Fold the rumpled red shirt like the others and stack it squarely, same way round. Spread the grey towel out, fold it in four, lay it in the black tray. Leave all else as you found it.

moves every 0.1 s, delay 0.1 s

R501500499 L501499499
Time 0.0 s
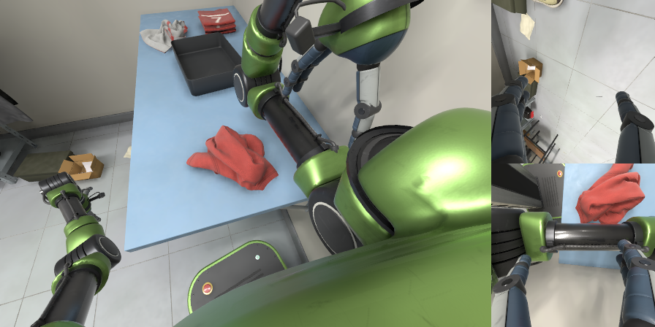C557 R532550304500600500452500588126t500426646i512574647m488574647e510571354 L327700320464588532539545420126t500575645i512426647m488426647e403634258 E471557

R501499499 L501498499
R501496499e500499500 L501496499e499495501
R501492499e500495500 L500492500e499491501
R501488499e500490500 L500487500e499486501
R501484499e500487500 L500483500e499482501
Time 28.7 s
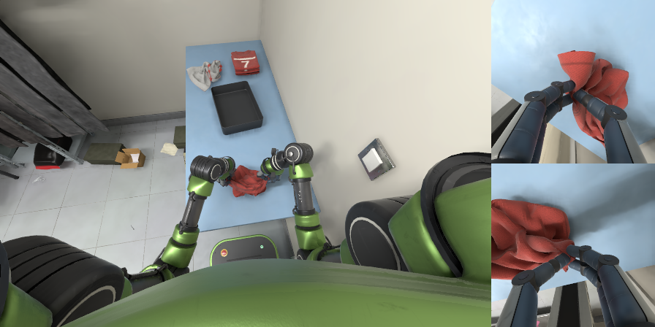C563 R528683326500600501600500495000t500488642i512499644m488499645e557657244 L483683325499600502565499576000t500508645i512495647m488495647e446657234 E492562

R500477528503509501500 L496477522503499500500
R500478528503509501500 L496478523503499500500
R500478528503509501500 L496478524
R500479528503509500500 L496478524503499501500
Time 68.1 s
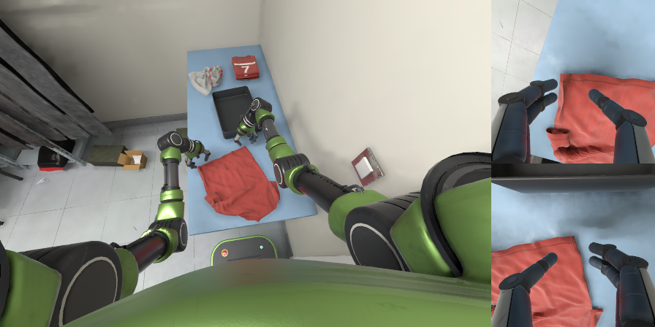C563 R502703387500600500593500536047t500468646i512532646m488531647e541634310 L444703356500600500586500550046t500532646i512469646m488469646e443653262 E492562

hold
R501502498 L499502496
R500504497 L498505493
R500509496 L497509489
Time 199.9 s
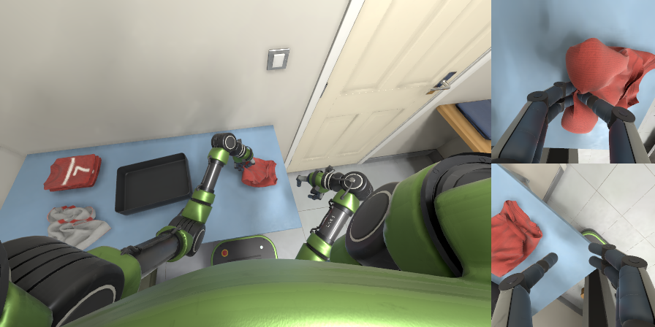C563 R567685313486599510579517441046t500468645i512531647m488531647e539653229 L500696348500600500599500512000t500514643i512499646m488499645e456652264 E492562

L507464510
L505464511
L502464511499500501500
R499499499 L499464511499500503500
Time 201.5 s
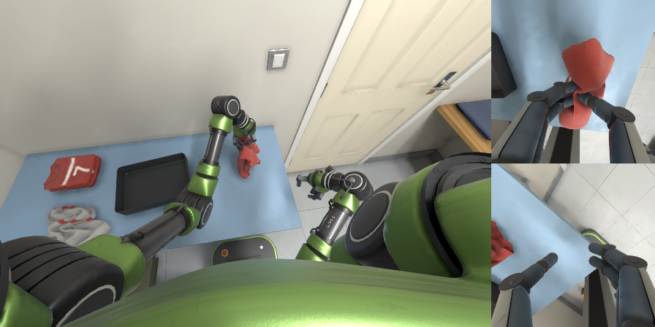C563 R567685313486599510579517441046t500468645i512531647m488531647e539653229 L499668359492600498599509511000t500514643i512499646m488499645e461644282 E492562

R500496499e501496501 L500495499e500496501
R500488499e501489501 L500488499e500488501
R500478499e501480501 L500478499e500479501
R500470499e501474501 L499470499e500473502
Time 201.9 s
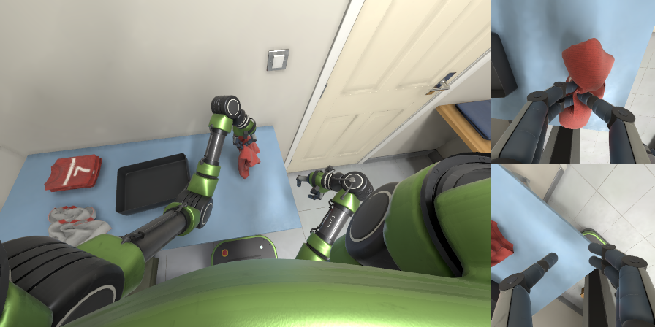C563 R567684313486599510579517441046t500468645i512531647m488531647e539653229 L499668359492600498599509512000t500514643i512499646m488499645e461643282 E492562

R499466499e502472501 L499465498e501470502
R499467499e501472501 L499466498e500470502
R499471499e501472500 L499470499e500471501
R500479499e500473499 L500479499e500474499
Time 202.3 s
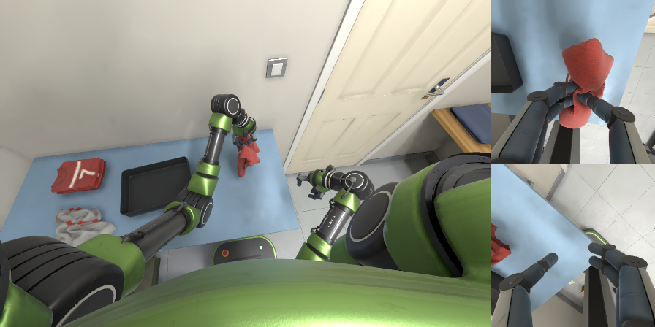C563 R567683313486599510579517441046t500468645i512531647m488531647e540654229 L499666359492600499599509512000t500514643i512499646m488499645e461644282 E492562

R500488499
hold
hold
hold
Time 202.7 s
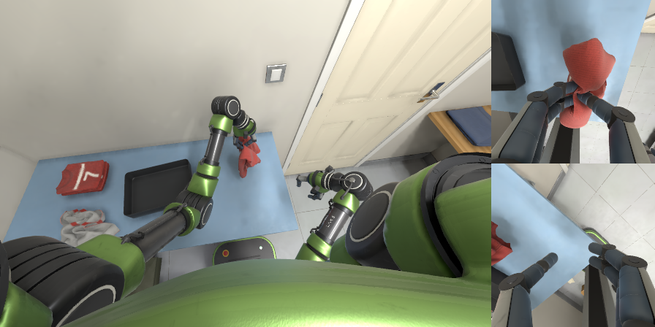C563 R567685313486599510579517441046t500468645i512531647m488531647e539653229 L499668359492600498599509511000t500514643i512499646m488499645e461644282 E492562

L499498499
hold
hold
hold
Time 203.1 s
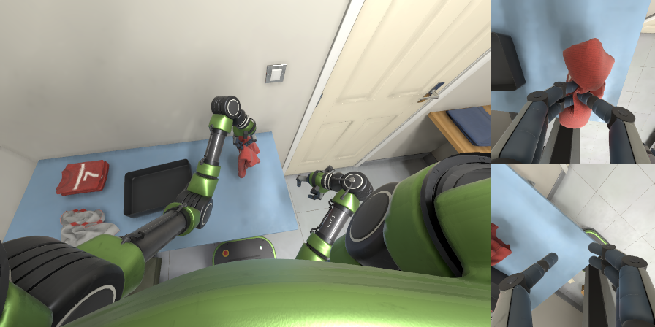C563 R567685313486599510579517441046t500468645i512531647m488531647e539653229 L499668359492600498599509511000t500514643i512499646m488499645e461644281 E492562

hold
hold
hold
hold
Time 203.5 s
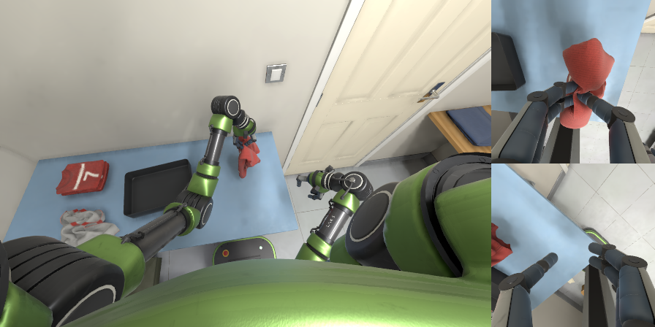C563 R567685313486599510579517441046t500468645i512531647m488531647e539653229 L499668359492600498599509511000t500514643i512499646m488499645e461644282 E492562

hold
hold
hold
hold
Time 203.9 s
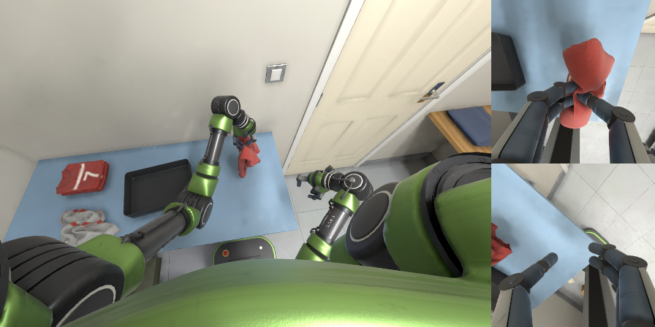C563 R567685313486599510579517441046t500468645i512531647m488531647e539653229 L499668359492600498599509511000t500514643i512499646m488499645e461644282 E492562

hold
hold
hold
hold
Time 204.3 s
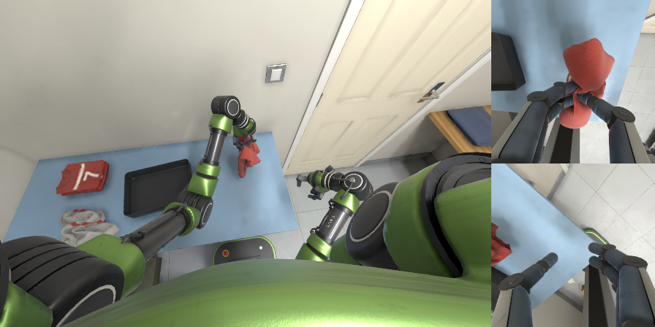C563 R567685313486599510579517441046t500468645i512531647m488531647e539653229 L499668359492600498599509511000t500514643i512499646m488499645e461644281 E492562

hold
hold
hold
R498500501501500501500
R497500504503500503500
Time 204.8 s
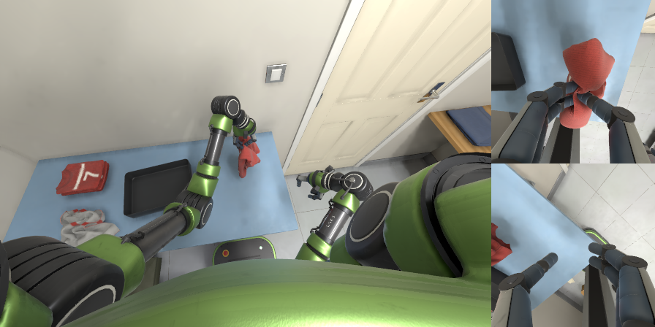C563 R567685313486599510579517441046t500468645i512531647m488531647e539653229 L499668359492600498599509511000t500514643i512499646m488499645e461644282 E492562

R495501508505501505500
R494502511507502507500
R492503515509503509500
R491504517510503511500
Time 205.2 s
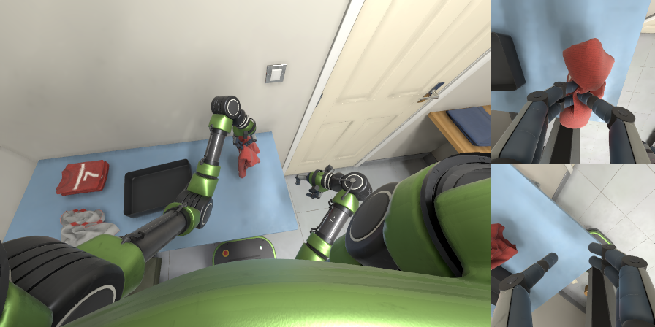C563 R565685316482597514578523441046t500468645i512531647m488531647e539653229 L499668359492600498599509511000t500514643i512499646m488499645e461644282 E492562

R490504520511504512500
R490504521512504513500
R490504521512504513500
R489505521512504513500
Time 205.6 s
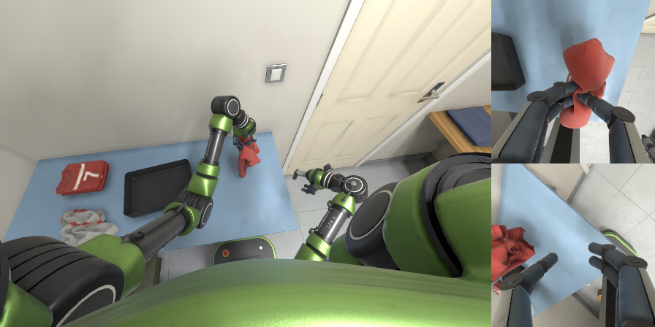C563 R562687323469591528570542442046t500468645i512531647m488531647e539653230 L499668359492600498599509511000t500514643i512499646m488499645e461644282 E492562

R489505521512504513500
R489505521512504513500
R489505521512504513500
R489505521512504513500
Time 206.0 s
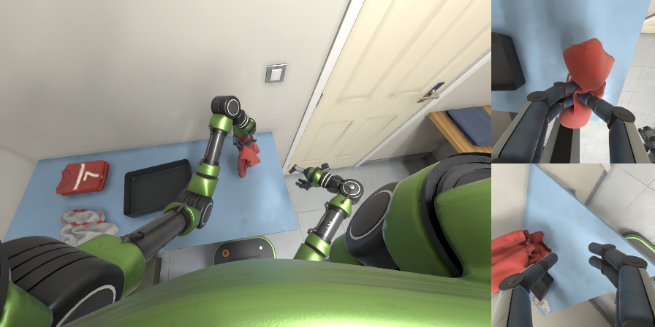C563 R558688331458581540561559446046t500468645i512531647m488531647e539653231 L499668359492600498599509511000t500514643i512499646m488499645e461644281 E492562

R489506521512504513500
R489506520512504513500
R490505519511503512500
R491504516510503510500
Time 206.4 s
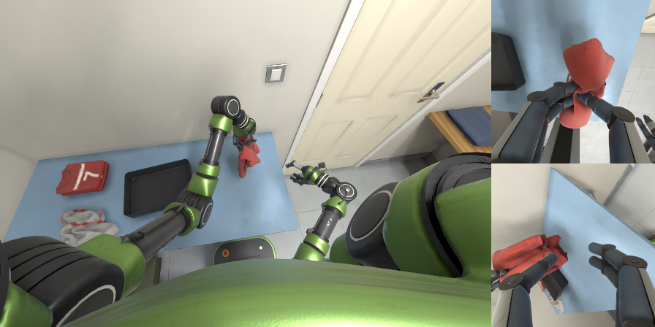C563 R554690338449568552549573452046t500468645i512531647m488531647e541654232 L499668359492600498599509511000t500514643i512499646m488499645e461644281 E492562

R494502513508502508500
R495502509506502506500
hold
hold
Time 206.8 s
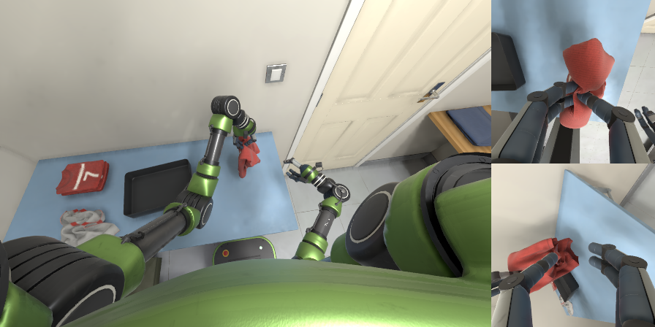C563 R552691343444559559541581458046t500468645i512531647m488531647e543654233 L499668359492600498599509511000t500514643i512499646m488499645e461644281 E492562

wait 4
R499499499
hold
hold
B502503500
B507511500
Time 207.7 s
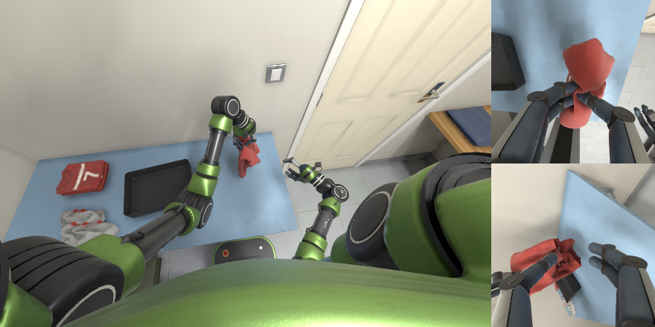C563 R552691343444558559540582458046t500468645i512531647m488531647e543654233 L499668359492600498599509511000t500514643i512499646m488499645e461644282 E492562

R498500499 B512518500
B511516501
hold
B502502500
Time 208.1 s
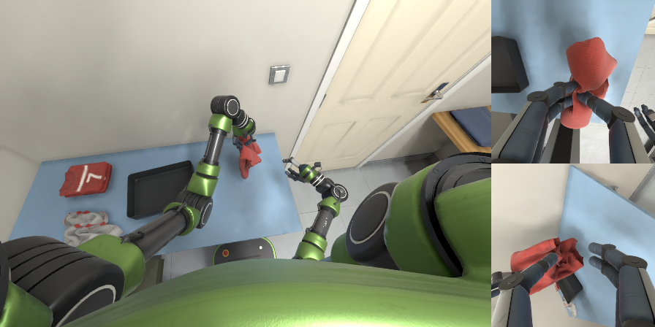C563 R551691344444558559540582458046t500468645i512531647m488531647e543654233 L498668359492600499599509512000t500514643i512499646m488499645e461644282 E492562

B501501499
B501502500
B501502500
B502504500
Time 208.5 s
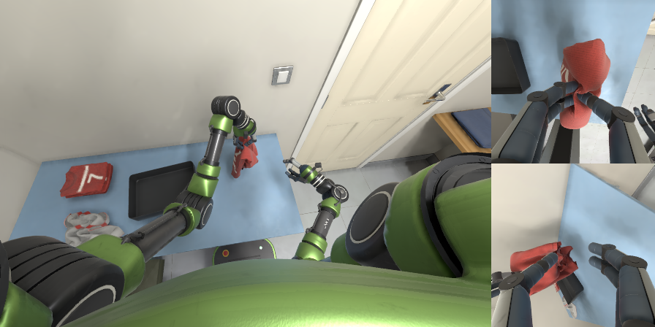C563 R551691343444557559540582459046t500468645i512531647m488531647e541654233 L498668359491600499599509511000t500514643i512499646m488499645e460644282 E492562

B503505500
R497499500 B504506501
B505506500
B505507500
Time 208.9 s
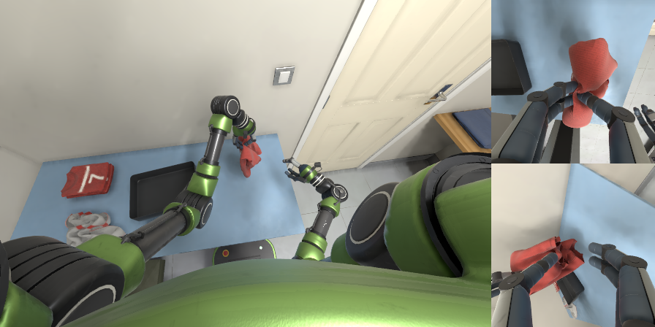C563 R552691343444558559540582458046t500468645i512531647m488531647e543654233 L499668359492600498599508512000t500514643i512499646m488499645e462643282 E492562

B505507500
B505507500
B505508500
B506509500
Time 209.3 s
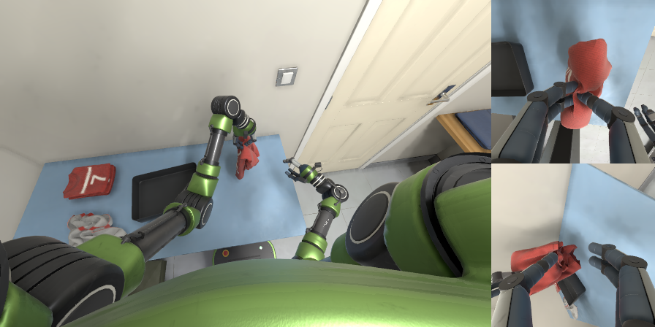C563 R552691343444558559540582458046t500468645i512531647m488531647e542654233 L499668359491600498599509511000t500514643i512499646m488499645e461644282 E492562

B506509501
B506509501
B506509500
B507509500
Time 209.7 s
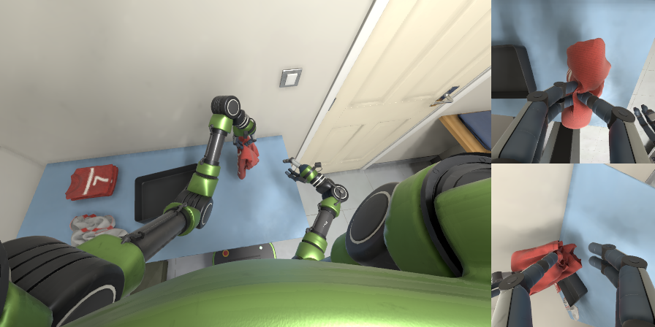C563 R552691343444558559540582458046t500468645i512531647m488531647e543654233 L499668359492600498599509511000t500514643i512499646m488499645e461644282 E492562

B507509500
B506510500
B506510500
B506509501
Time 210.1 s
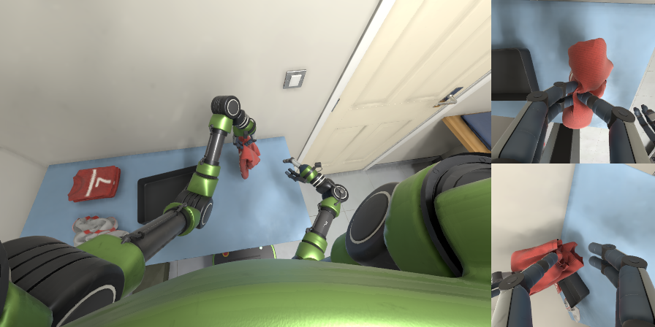C563 R552691343444558559540582458046t500468645i512531647m488531647e542654233 L499668359492600498599509511000t500514643i512499646m488499645e460644281 E492562

B506509501
B506509500
B506508500
B506507500
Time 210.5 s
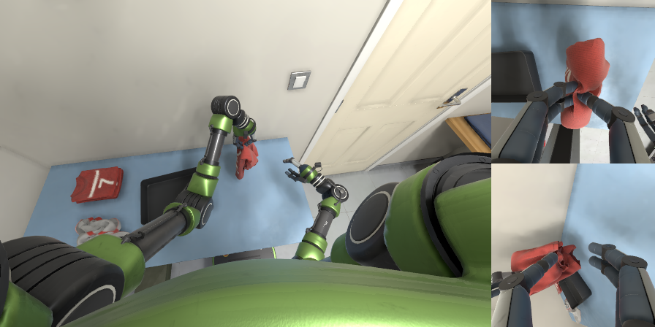C563 R552691343444558559540582458046t500468645i512531647m488531647e543654233 L499668359492600498599509511000t500514643i512499646m488499645e461644282 E492562

B505507500
B504507500
B504506500
B504506500
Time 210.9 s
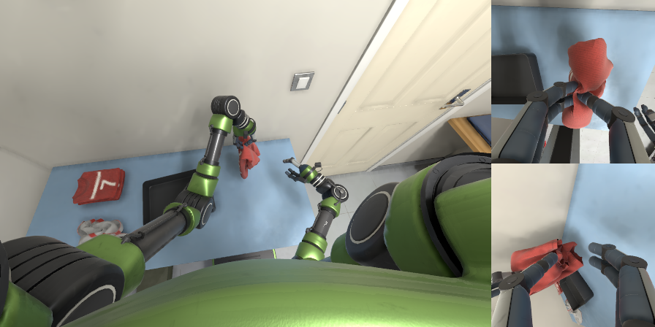C563 R552691343444558559540582458046t500468645i512531647m488531647e543654232 L499668359492600498599509511000t500514643i512499646m488499645e461644281 E492562

B503505500
B503504500
B502503500
B502503500
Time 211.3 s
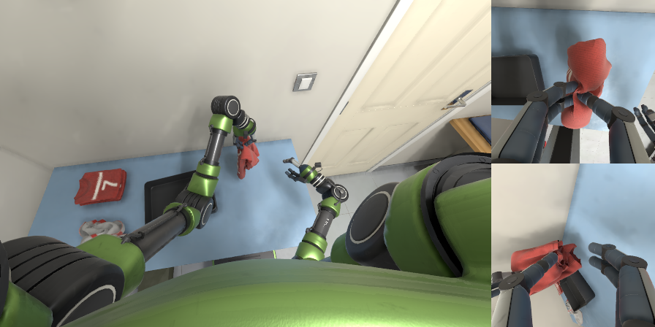C563 R552691343444558559540582458046t500468645i512531647m488531647e543654233 L499668359492600498599508511000t500514643i512499646m488499645e461644282 E492562

hold
hold
hold
hold
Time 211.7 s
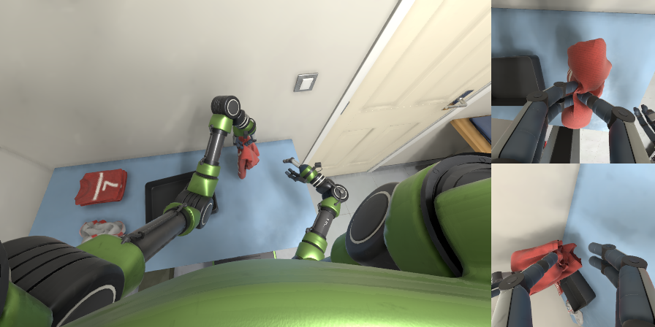C563 R552691343444558559540582458046t500468645i512531647m488531647e543654233 L499668359492600498599509511000t500514643i512499646m488499645e462644281 E492562

hold
hold
hold
hold
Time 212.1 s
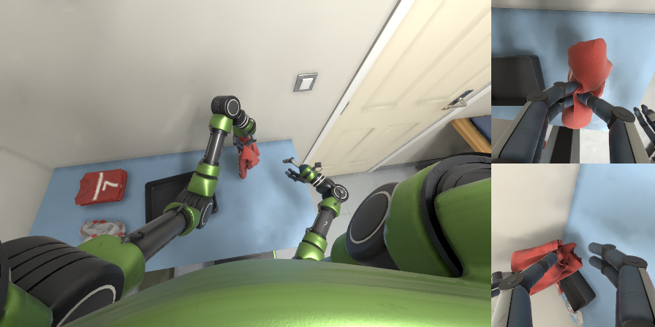C563 R552691343444558559540582458046t500468645i512531647m488531647e543654233 L499668359492600498599509511000t500514643i512499646m488499645e461644281 E492562

hold
hold
hold
hold
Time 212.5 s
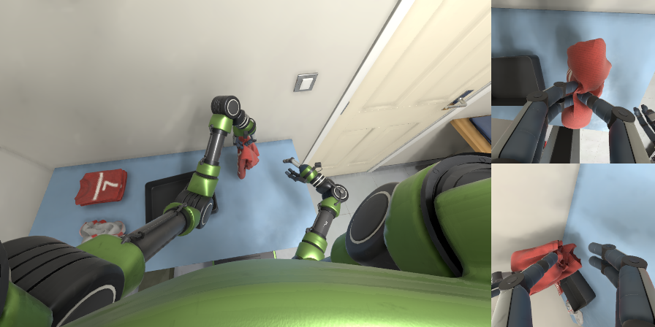C563 R552691343444558559540582458046t500468645i512531647m488531647e543654233 L499668359492600498599509511000t500514643i512499646m488499645e461644281 E492562

hold
hold
hold
hold
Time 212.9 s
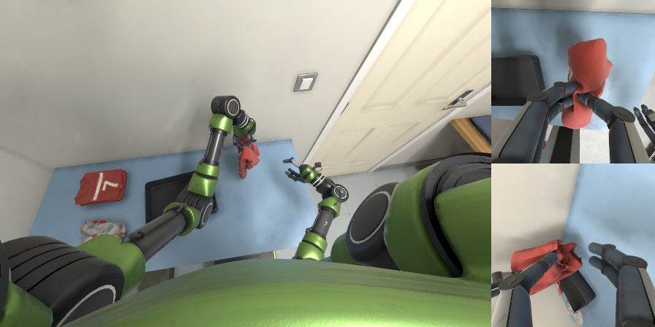C563 R552691343444558559540582458046t500468645i512531647m488531647e543654233 L499668359492600498599509511000t500514643i512499646m488499645e461644281 E492562

hold
hold
hold
E504499
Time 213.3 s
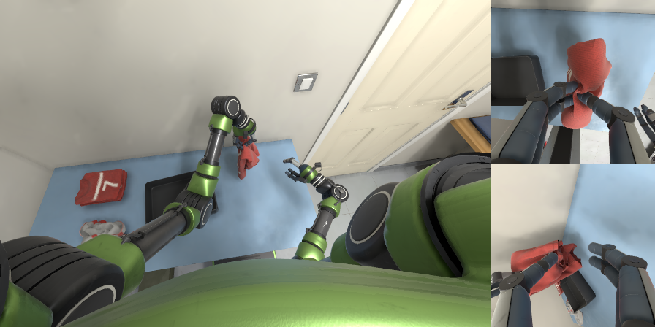C563 R552691343444558559540582458046t500468645i512531647m488531647e543654233 L499668359492600498599509511000t500514643i512499646m488499645e461644281 E492562

E522496
E552491
E587484
E618479
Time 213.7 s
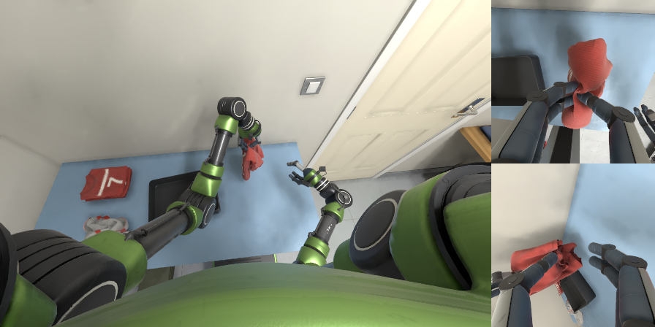C561 R564691337451558565535582454046t500468645i512531647m488531647e543655228 L513668358491600499600509500000t500514643i512499646m488499645e467644285 E498561

E638475
E643475
E632477
E607481
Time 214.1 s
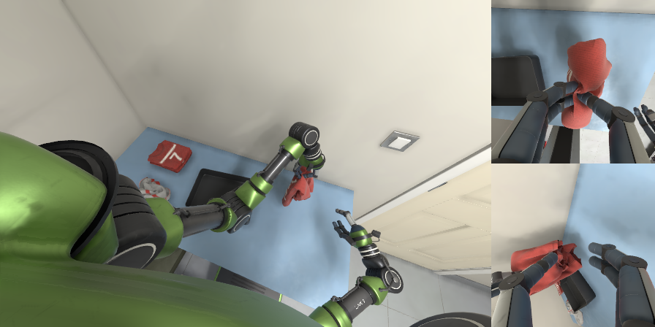C556 R610693288492558581506582443046t500468645i512531647m488531647e535657206 L578670333492600504585509448000t500514643i512499646m488499645e501646295 E530555

E571487
hold
hold
hold
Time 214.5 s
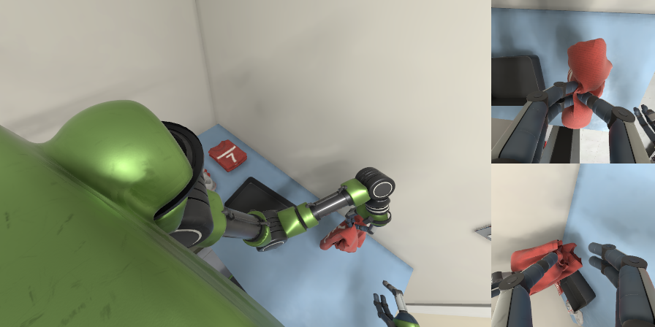C553 R623694252517558580488582444046t500468645i512531647m488531647e527658197 L605671305494600506566509425000t500514643i512499646m488499645e520647292 E547552

hold
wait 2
L497498503
L496497506501500499500
L494495511503499499500
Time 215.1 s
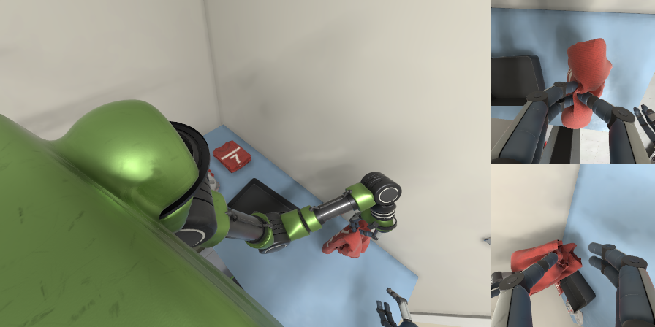C552 R623694251518558580488582444046t500468645i512531647m488531647e526658197 L606671304494600506565509424000t500514643i512499646m488499645e521647292 E548552

L492493515504499498500
L489491520505499498500
L487490524506499497500
L484489528507498497500
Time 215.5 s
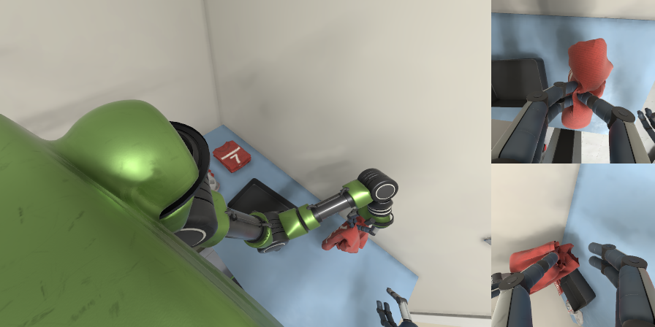C552 R623694251518558580488582444046t500468645i512531647m488531647e526658197 L604669309496599510566510425000t500514643i512499646m488499645e519648293 E548552

L481489532508498496500
L477489537510497496500
L474490541511498496500
L471492543511497496500
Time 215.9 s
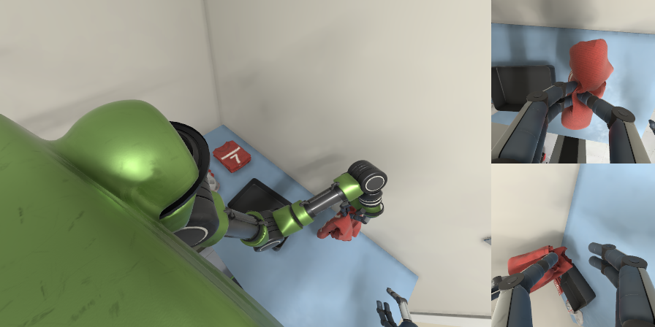C552 R623694251518558580488582444046t500468645i512531647m488531647e526658197 L598666320500598519568514428000t500514643i512499646m488499645e514650294 E548552

L468495542511497496500
L466497541510497497500
L464498540510498498500
L463499540509498499500
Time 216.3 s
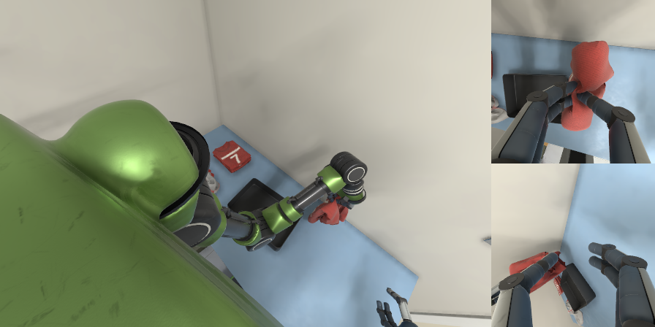C552 R623694251518558580488582444046t500468645i512531647m488531647e526658196 L588664334503595531571519432000t500514643i512499646m488499645e507653295 E548552

L462499539509498499500
L462500538508497499500
L462500537508497499500
L462500538508497499500
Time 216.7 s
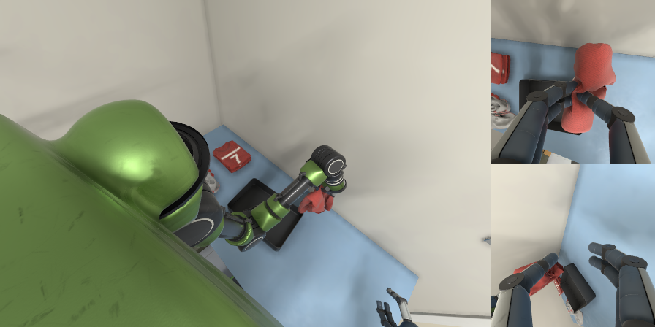C552 R623694251518558580488582444046t500468645i512531647m488531647e526658196 L577664347504592539573524436000t500514643i512499646m488499645e500655296 E548552

L463499538508498500500
L463499538507498500500
L463499538506498501500
L463500539505498502500
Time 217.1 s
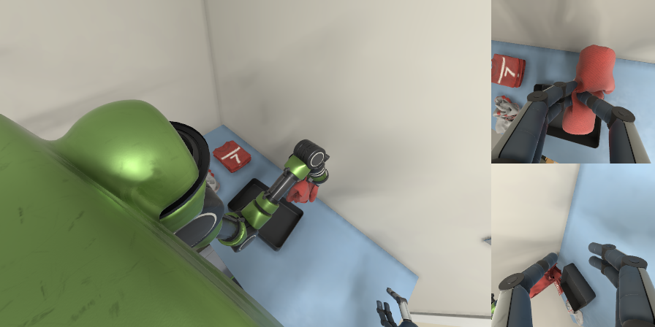C552 R623694251518558580488582444046t500468645i512531647m488531647e527658196 L565664359503588547574529440000t500514643i512499646m488499645e495657296 E548552

L463500539505498502500
L463500539505498502500
L463499538505498502500
L463499538505498502500
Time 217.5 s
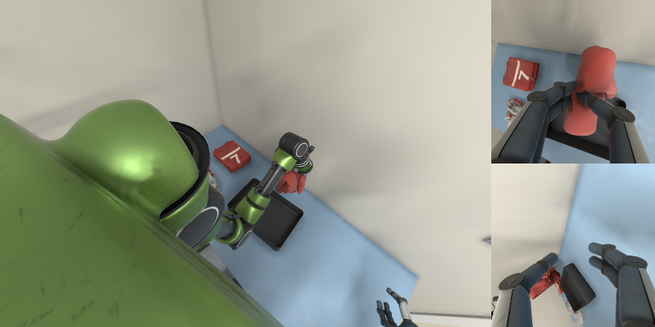C552 R623694251518558580488582444046t500468645i512531647m488531647e527658196 L553664372501586551575533443000t500514643i512499646m488499645e491657299 E548552

L464499539505498502500
L464499539504498503500
L464499539503498504500
L464499539502498505500
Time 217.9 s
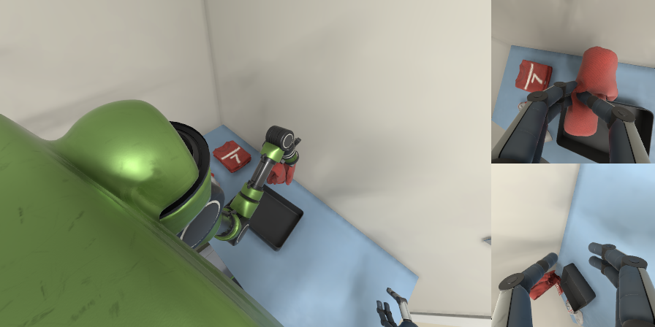C552 R623694251518558580488582444046t500468645i512531647m488531647e527658196 L541664385498583555575538446000t500514643i512499646m488499645e490656303 E548552

L463499539502499505500
L463499539502499505500
L463499539502499505500
L463499538502498505500
